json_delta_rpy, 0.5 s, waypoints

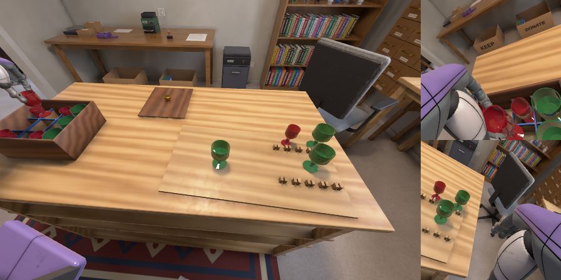R 345 -340 290, 0 0 -100, 100 0 0, 96, tips 15 -12 123, 21 106 124, 4 106 125, -13 107 122. L 377 719 200, 0 0 -100, -74 -67 0, 23, tips 14 -20 124, 15 -72 125, 7 -45 63, -10 -43 56. Base. Head 20 48. Camera 170 27 460, 63 23 -74, 34 -94 0

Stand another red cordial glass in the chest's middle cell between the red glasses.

{"left": {"position": {"x": -1.6, "y": -1.0, "z": -54.9}, "rotation": {"roll": -0.3, "pitch": -0.6, "yaw": 0.0}, "grip": 0.08, "thumb": {"thumb_x": 0.9, "thumb_y": -13.1, "thumb_z": -2.2}, "index": {"index_x": 1.7, "index_y": 12.6, "index_z": -2.7}, "middle": {"middle_x": 0.0, "middle_y": 0.0, "middle_z": -0.1}, "ring": {"ring_x": 0.0, "ring_y": -0.1, "ring_z": 0.0}}, "base": {"forward": -0.1, "left": 0.1, "turn_left": 0.0}}
